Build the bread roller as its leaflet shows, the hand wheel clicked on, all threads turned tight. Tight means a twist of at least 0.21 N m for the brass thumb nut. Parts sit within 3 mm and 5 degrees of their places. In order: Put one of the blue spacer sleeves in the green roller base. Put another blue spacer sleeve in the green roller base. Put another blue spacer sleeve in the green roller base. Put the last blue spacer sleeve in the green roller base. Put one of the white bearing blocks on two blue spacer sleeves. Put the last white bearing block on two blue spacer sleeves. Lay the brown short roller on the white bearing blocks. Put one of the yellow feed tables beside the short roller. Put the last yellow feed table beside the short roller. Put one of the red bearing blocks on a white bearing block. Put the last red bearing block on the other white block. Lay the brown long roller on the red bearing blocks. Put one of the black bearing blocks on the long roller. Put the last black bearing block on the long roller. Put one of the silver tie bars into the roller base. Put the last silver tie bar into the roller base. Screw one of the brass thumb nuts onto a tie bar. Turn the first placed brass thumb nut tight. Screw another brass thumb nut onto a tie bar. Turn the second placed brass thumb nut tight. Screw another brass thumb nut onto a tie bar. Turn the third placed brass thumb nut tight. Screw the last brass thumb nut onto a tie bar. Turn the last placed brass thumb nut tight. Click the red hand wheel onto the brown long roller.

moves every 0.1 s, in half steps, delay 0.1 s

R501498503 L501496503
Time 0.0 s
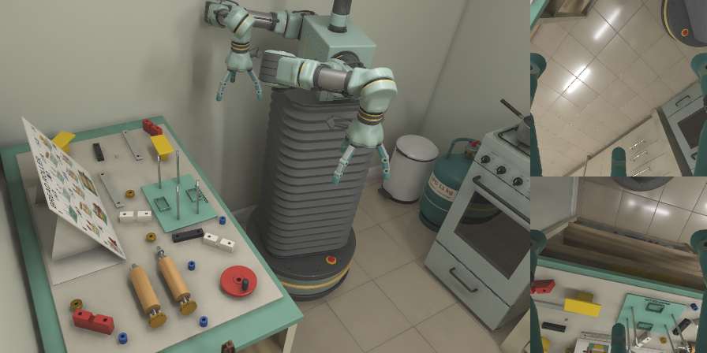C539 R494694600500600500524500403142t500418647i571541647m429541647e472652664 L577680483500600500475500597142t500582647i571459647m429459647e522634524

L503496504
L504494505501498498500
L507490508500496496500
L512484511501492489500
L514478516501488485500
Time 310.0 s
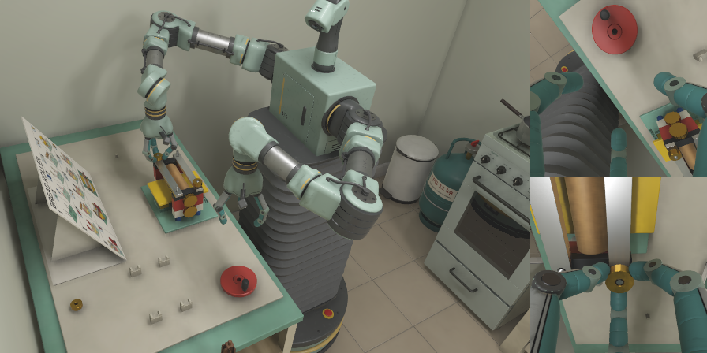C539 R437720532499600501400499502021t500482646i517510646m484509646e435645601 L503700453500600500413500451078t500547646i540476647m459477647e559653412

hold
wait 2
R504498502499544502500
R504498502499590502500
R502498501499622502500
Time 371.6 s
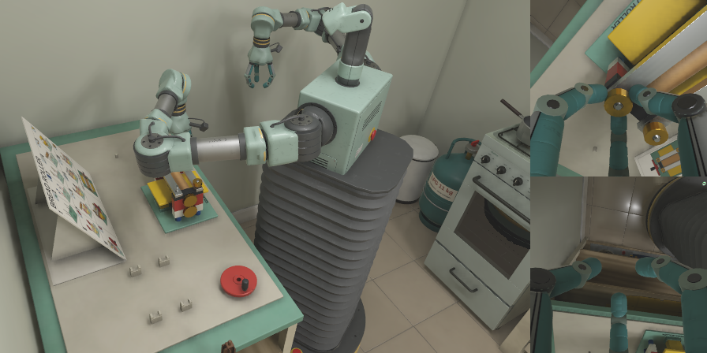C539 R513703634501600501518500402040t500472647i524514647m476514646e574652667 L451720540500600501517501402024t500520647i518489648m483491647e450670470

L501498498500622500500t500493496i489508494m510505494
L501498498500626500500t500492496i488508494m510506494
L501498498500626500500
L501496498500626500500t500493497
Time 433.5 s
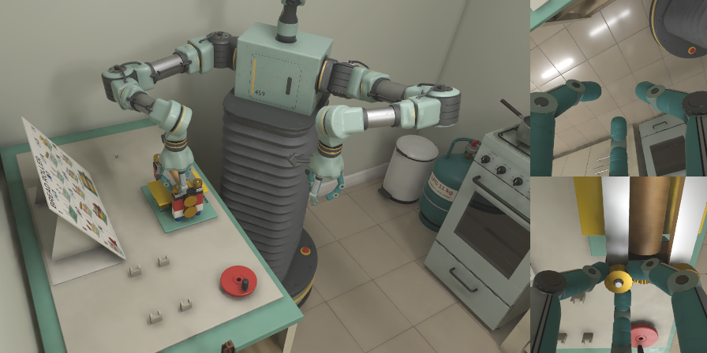C539 R457721497500600500600500495020t500481647i517507646m488512645e410668550 L556703479500600500448500585040t500528646i524486646m475486646e623637497

R498498504500496500500
Rt501522488i473491484m514474484
hold
hold
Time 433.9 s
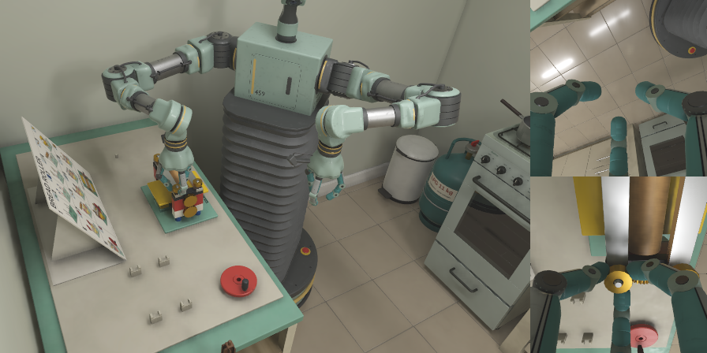C539 R457721497500600500600500498020t500481647i516508646m487511645e410668549 L556703479500600500448500585040t500528646i524486646m475486646e623637497

Rt501522488i474491485m515473484
Rt500512495i486495494m509486493
Rt500499500i500499500m501500500
Rt500498500i501501500m499501500
R498498504t500497500i502502500m497501500
Rt500497500i502502500m496500500
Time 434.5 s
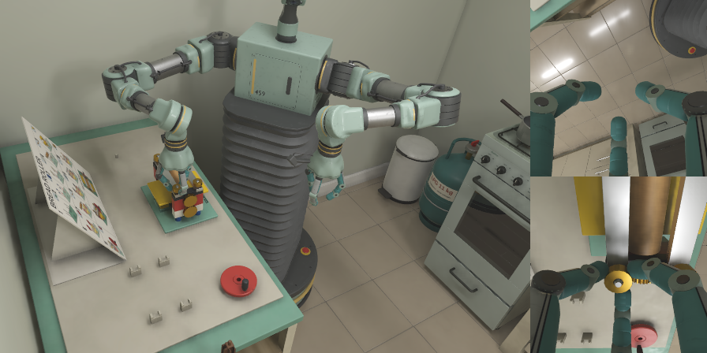C539 R457721497500600500600500497025t500479647i518509646m485514646e410668550 L556703479500600500448500585040t500528646i524486646m475486646e623637497

Rt500493500i506504500m492501500
Ri505504500m491501500
Rm494500501
hold
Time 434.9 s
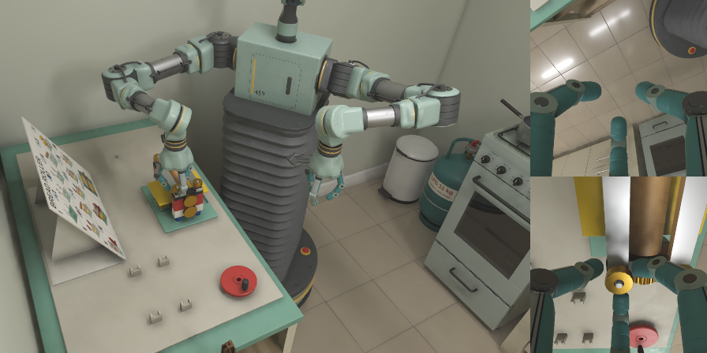C539 R457721497500600500600500497038t500472647i523512646m478515646e410668550 L556703479500600500448500585040t500528646i524486646m475486646e623637497

Ri501501500
hold
R501496503
R501486503
R501466503
R501442503
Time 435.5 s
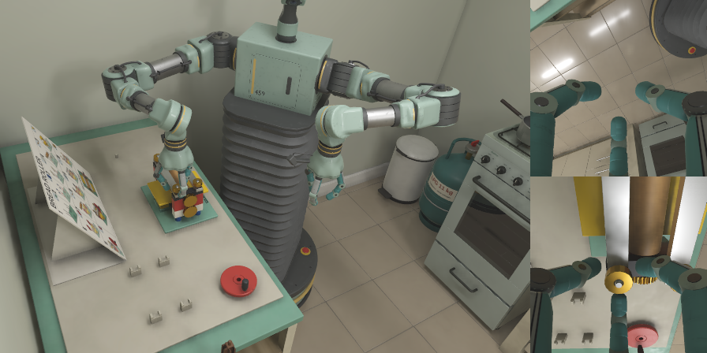C539 R457719497500600500600500497040t500472647i524514647m476514647e410667549 L556703479500600500448500585040t500528646i524486646m475486646e623637497

R501420503
R501418503
R499430502
R499452502
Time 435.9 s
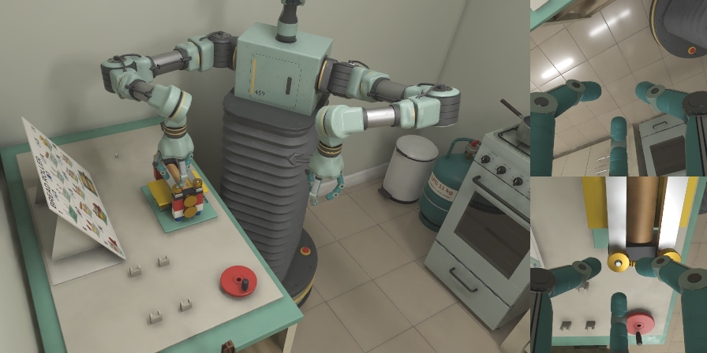C539 R457706497500600500600500497040t500472647i524514647m476514647e410658549 L556703479500600500448500585040t500528646i524486646m475486646e623637497

hold
hold
hold
R500498504
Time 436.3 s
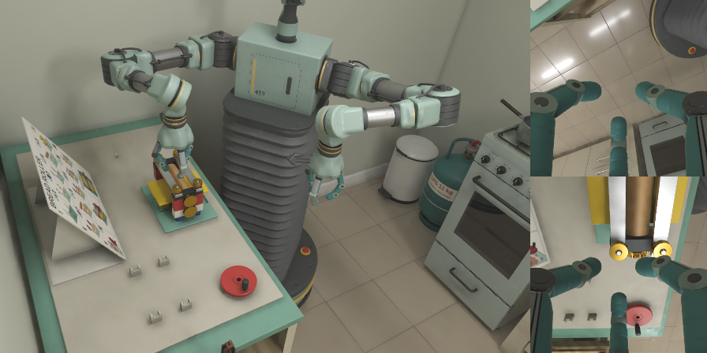C539 R457703497500600500600500497040t500472647i524514647m476514647e411656549 L556703479500600500448500585040t500528646i524486646m475486646e623637497

hold
B502502498
B506510492
B512520483
B518531475
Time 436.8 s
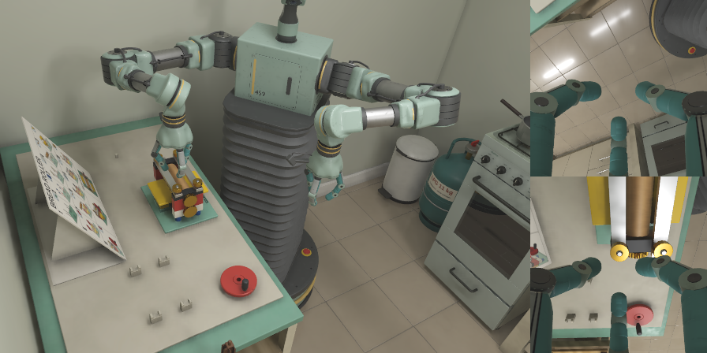C539 R456703497500600500600500495040t500472647i524514647m476514647e412656548 L555702476501600499450501587040t500528646i524486646m475486646e624637491

B525540468
B530547461
B533552456
B535555454
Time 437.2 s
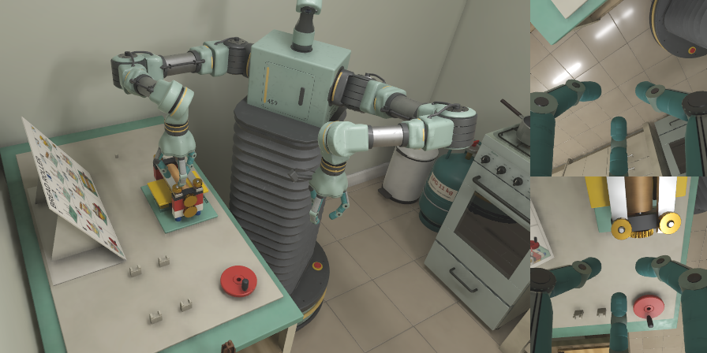C539 R460703485500600500598500482040t500472647i524514647m476514647e421656543 L555703452500600500461500592040t500528646i524486646m475486646e625637464

B536555454
B535553455
B532550457
B528545462
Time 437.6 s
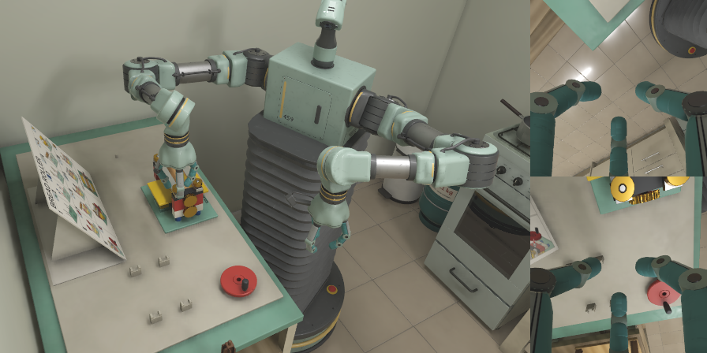C539 R461703475500600501596500471040t500472647i524514647m476514647e430656537 L551703431500600500472500596040t500528646i524486646m475486646e621637431

B524538468
B518529476
B511519484
B505509493
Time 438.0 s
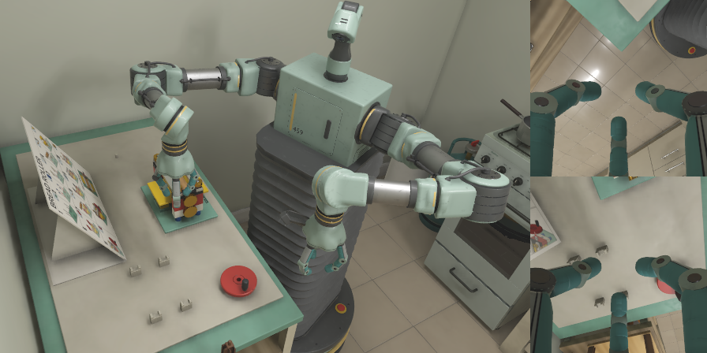C539 R461703468500600501593500464040t500472647i524514647m476514647e434656534 L548704417500600500480500598040t500528646i524486646m475486646e617636412

hold
hold
hold
hold
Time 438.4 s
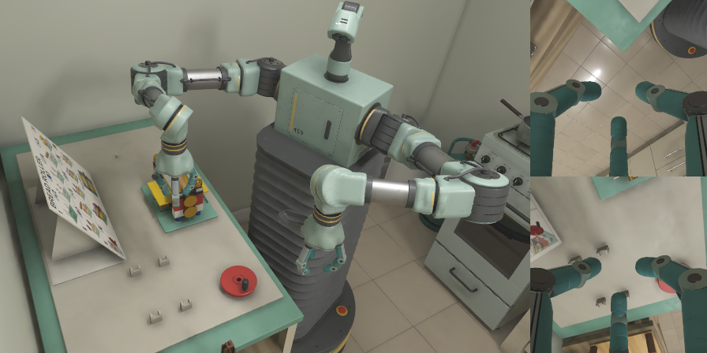C539 R460703469500600500593500463040t500472647i524514647m476514647e435656533 L547703418500600499480501598040t500528646i524486646m475486646e617636412

hold
hold
hold
hold
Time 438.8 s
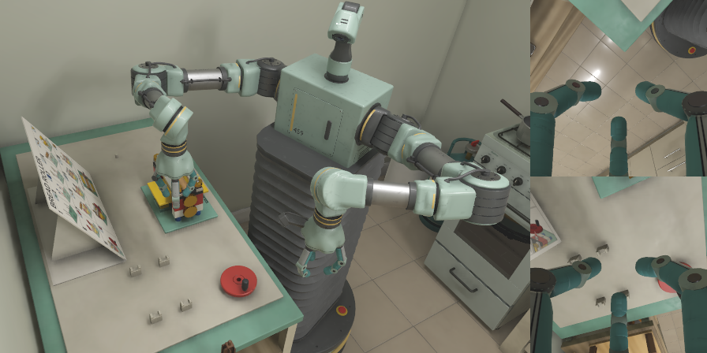C539 R461703468500600500593500463040t500472647i524514647m476514647e435656533 L548703417500600500480500598040t500528646i524486646m475486646e617637412

hold
hold
hold
R512506495t500497500i502502500m497501500
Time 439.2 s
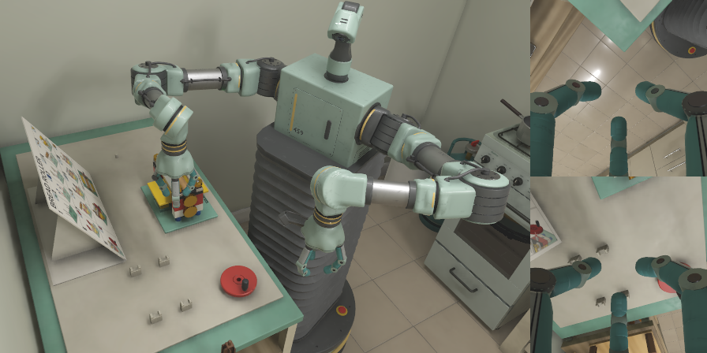C539 R461703468500600500593500463040t500472647i524514647m476514647e435656533 L548703418500600500480500598040t500528646i524486646m475486646e617637412

R525512486500498500500t500489500i510506500m490505500
R541520478t500481500i517510500m483509500
R547526475500496500500t500476500i521512500m479512500
R554530469t500475500i523513500m477514500
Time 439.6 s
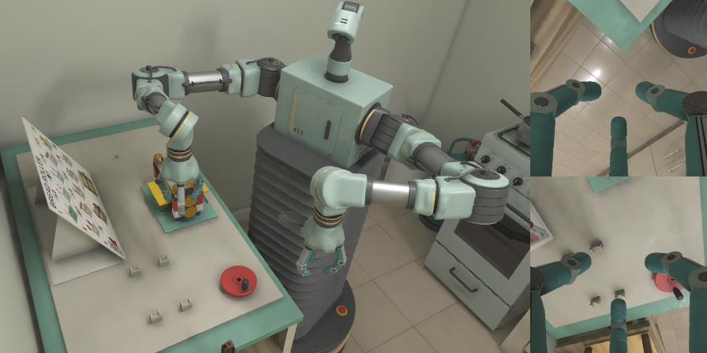C539 R466706465500600501593500464076t500453647i539523647m461522647e437658528 L548703418500600500480500598040t500528646i524486646m475486646e617637412

R559534465500496500500t500481499i518510499m482511499
R564536463498496499500i511506499
R565538462497494501500
R567538462i502501500
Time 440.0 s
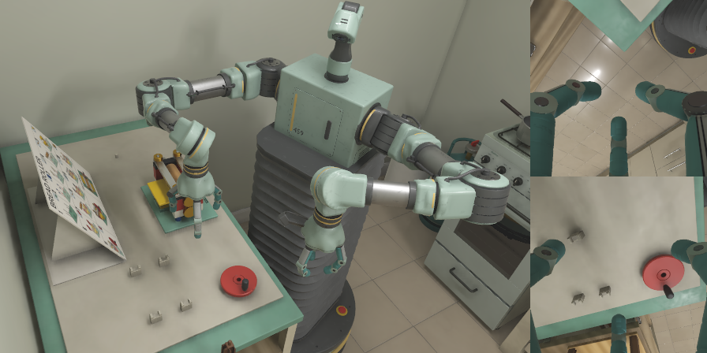C539 R477713458500600500594500467114t500434646i556532646m444533647e442663518 L548703417500600500480500598040t500528646i524486646m475486646e617637412

R568538461500496500500
R568538461500496500500
R565538462500494500500
R565538462
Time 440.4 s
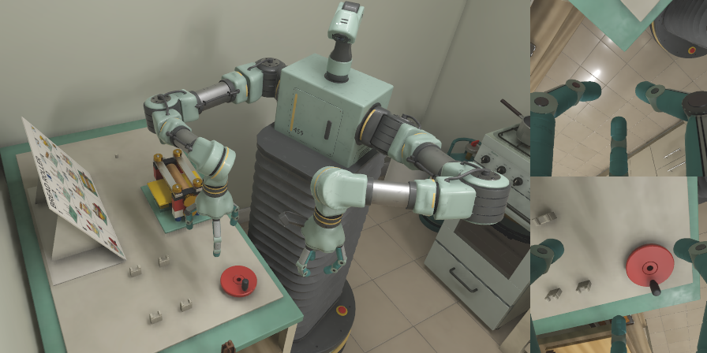C539 R490720451500600501595500470116t500434646i557533646m443533646e450668508 L548703417500600500480500598040t500528646i524486646m475486646e617637412

R564538463498496499500
R560538466498496499500
R554540469498496499500
R545540474
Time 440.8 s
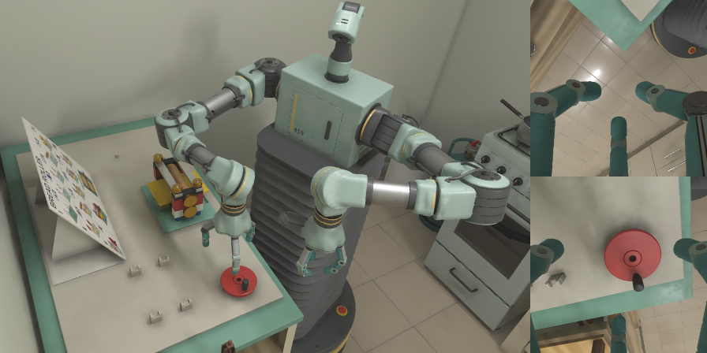C539 R501728444500600500596500472116t500434646i557533646m443533646e458673500 L548703417500600500480500598040t500528646i524486646m475486646e617636412

R535540480500498500500
R521536490
R510532498
R504520502
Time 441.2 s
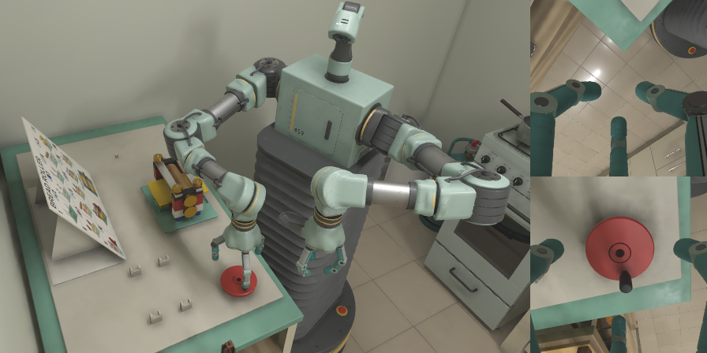C539 R505735441500600501596500473116t500434646i557533646m443533646e463678497 L548703417500600500480500598040t500528646i524486646m475486646e617636412

hold
hold
hold
R500518504497498501500
R500538504
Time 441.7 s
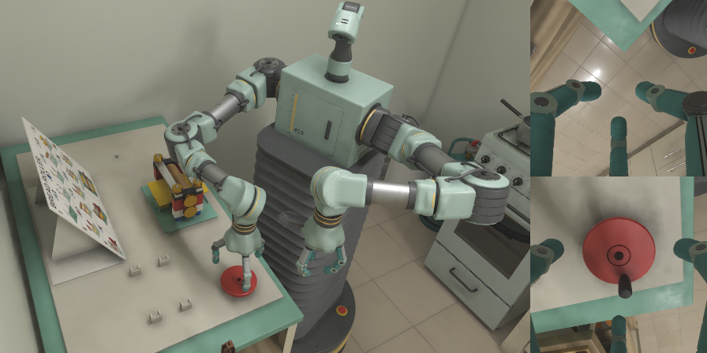C539 R505737441500600500596500473116t500434646i557533646m443533646e463679497 L548703417500600500480500598040t500528646i524486646m475486646e617636412

R499558506
R498562504
R498556504
R501542503
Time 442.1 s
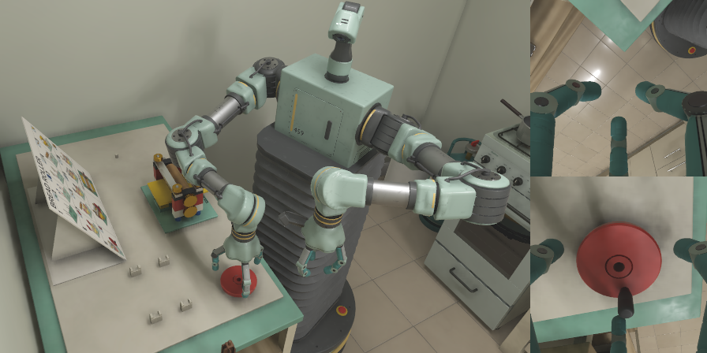C539 R505748441500600500597500474116t500434646i557533646m443533646e464686498 L548703417500600500480500598040t500528646i524486646m475486646e617636412

R500524504
hold
hold
hold
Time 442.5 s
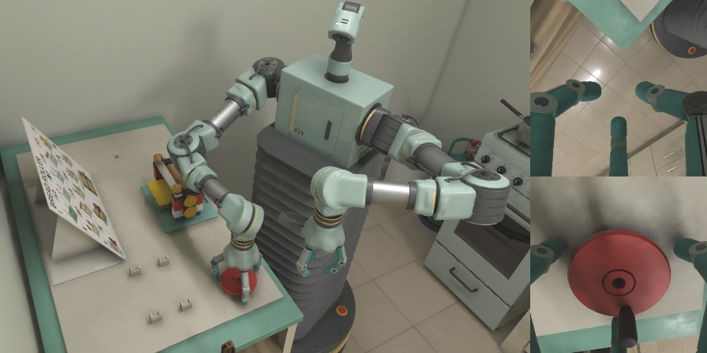C539 R505752441500600499597500474116t500434646i557533646m443533646e465689499 L548703417500600500480500598040t500528646i524486646m475486646e617636412

Rt500506500i496498500m504497500
Rt500507500i495497500m505497500
Rt500505500i495497500m505497500
Ri495497500m505497500
Ri495497500m505497500
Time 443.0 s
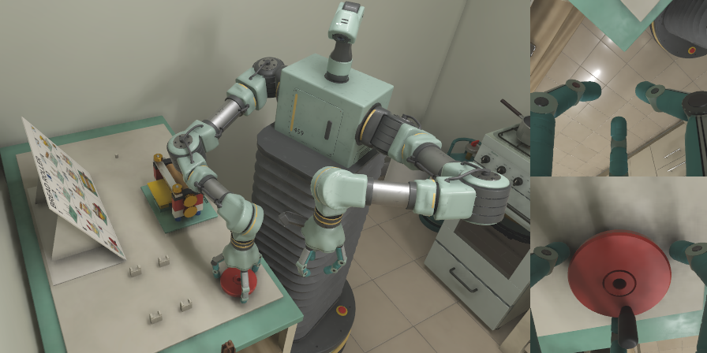C539 R505752441500600499597500474104t500440646i553530646m448530646e465688499 L548703417500600500480500598040t500528646i524486646m475486646e617636412

Rt500501500i495497500m505497500
Rt500503500i495497500m505497500
Rt500504500i495497500m505497500
Rt500504500i500501500m500500501
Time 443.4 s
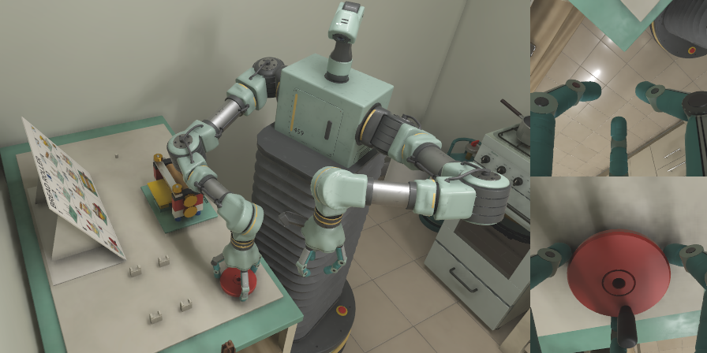C539 R505752441500600499597500474095t500444646i548527646m452527647e465688499 L548703417500600500480500598040t500528646i524486646m475486646e617636412

Rt500504500i500501500m500501500
Rt500506501i489495500m511495500
Rt500524498i467481493m534481492
Rt500539490i449471478m550471478
Rt500545486i445469472m555469472
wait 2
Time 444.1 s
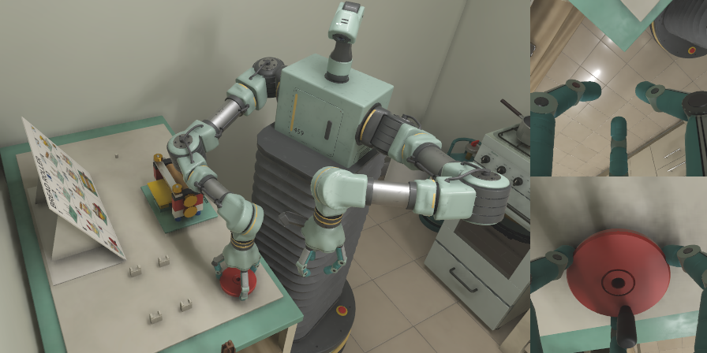C539 R505752441500600500597500474089t500448646i546526646m455526646e465688499 L548703417500600500480500598040t500528646i524486646m475486646e617636412

hold
R501472503
R497446505
R482420522
R464410547e451454529
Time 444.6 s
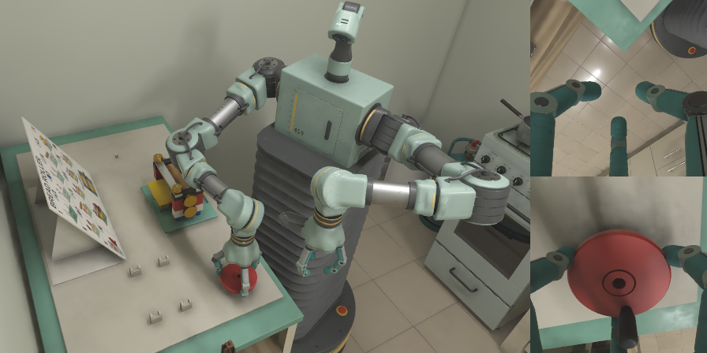C539 R504743443499600499597500474089t500448646i546526646m455526646e463684499 L548703417500600500480500598040t500528646i524486646m475486646e617636412

R447406567
R440406577
R436408580
R436410580
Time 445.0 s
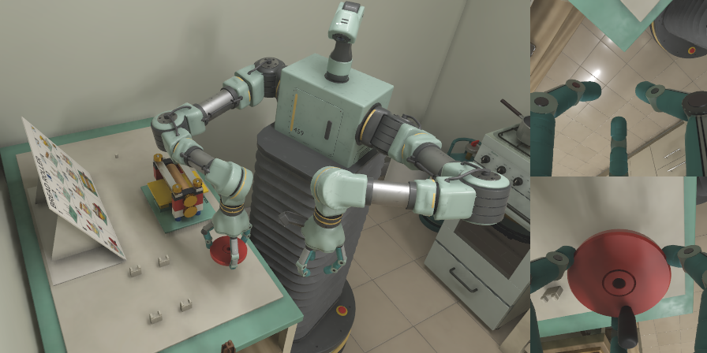C539 R494728454500600499597500474089t500448646i546526646m455526646e450675509 L548703418500600500480500598040t500528646i524486646m475486646e617636412

R436410580
R436412580
R439414579
R442420573
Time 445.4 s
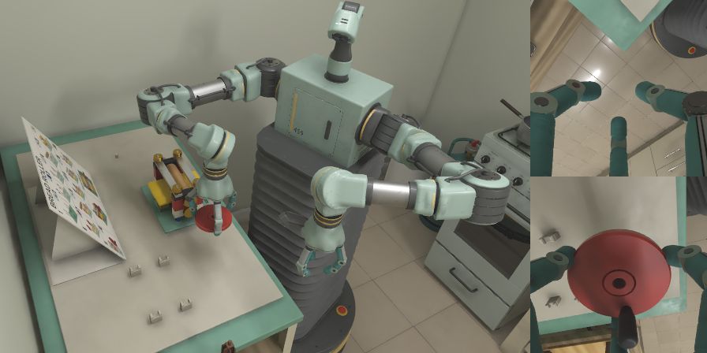C539 R483713468500600499597500474089t500448646i546526646m455526646e439664523 L548703417500600500480500598040t500528646i524486646m475486646e617637412

R454432559
R466450543
R483472525
hold
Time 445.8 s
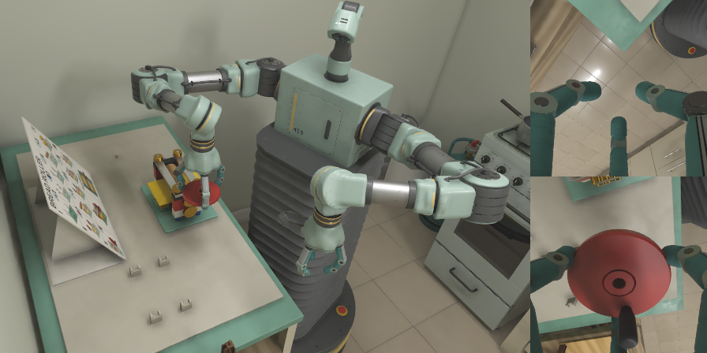C539 R475703476500600499597500474089t500448646i546526646m455526646e435657532 L548703418500600500480500598040t500528646i524486646m475486646e617637412

R498494504
hold
hold
R501498503 B500500499
B499498491
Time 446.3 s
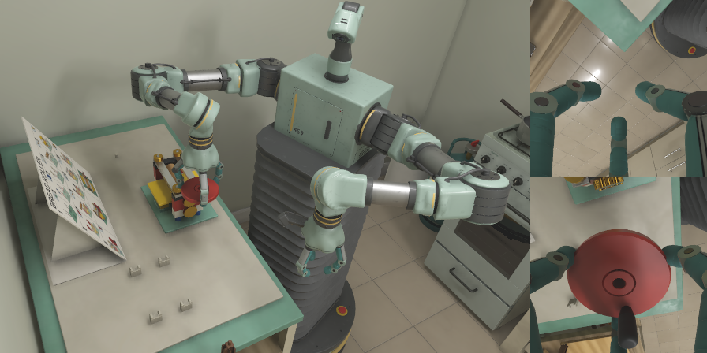C539 R475703476500600499597500474089t500448646i546526646m455526646e435657533 L548703417500600500480500598040t500528646i524486646m475486646e617637412

B498494475
B497489458
B497486445
B496484436
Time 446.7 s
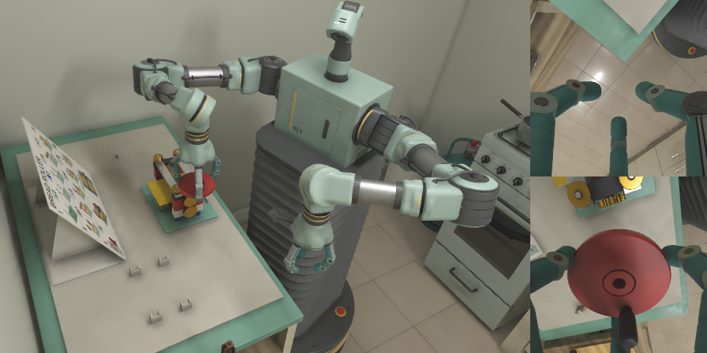C539 R467703490499600500593501464089t500448646i546526646m455526646e432657551 L532703423500600500491500600040t500528646i524486646m475486646e600636410

Ri445470472m554469472 B495483432
B495483434
B495485442
B496489454
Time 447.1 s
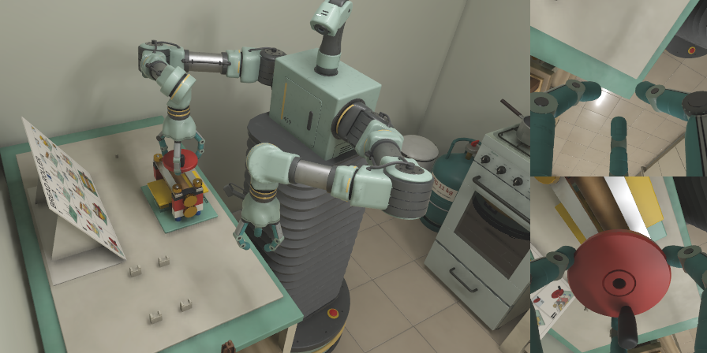C539 R455703514500600499585500448089t500448646i546527646m455526646e433657582 L508703438500600499508500600040t500528646i524486646m475486646e571636413

B498493470
B500497487
hold
hold
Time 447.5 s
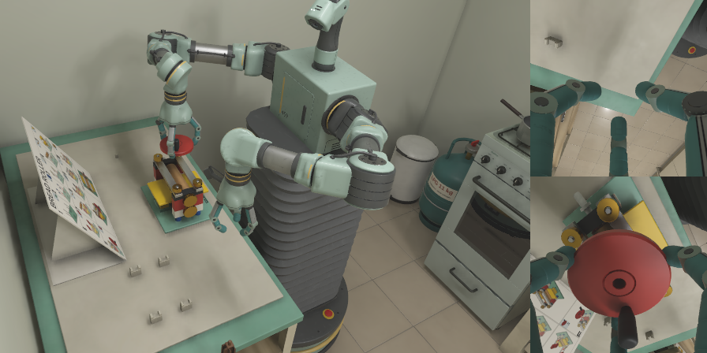C539 R452703525500600499581500442089t500448646i546527646m455526646e434657591 L500703444500600499516501599040t500528646i524486646m475486646e563637414

hold
hold
hold
hold
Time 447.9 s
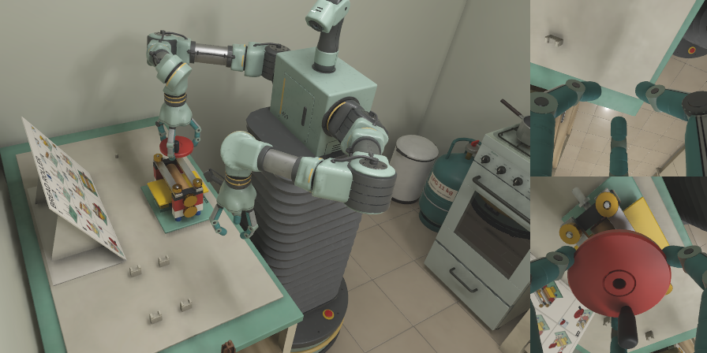C539 R453703524499600500581500442089t500448646i546527646m455526646e434657591 L500703444500600500516500599040t500528646i524486646m475486646e563636414

hold
hold
hold
hold
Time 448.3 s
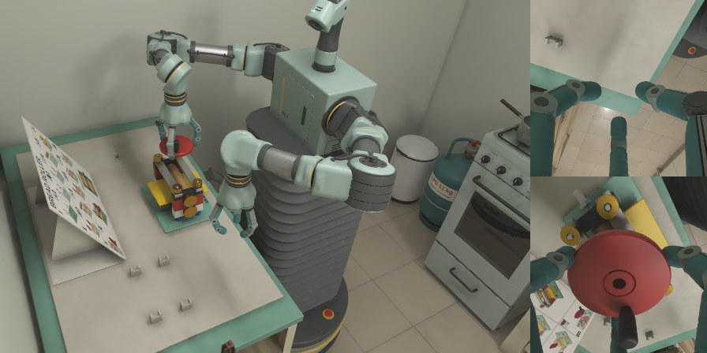C539 R453703524499600500581500442089t500448646i546527646m455526646e434657591 L500703444500600500516500599040t500528646i524486646m475486646e563636414

hold
hold
Re502480501
Re504454505
Re508434506
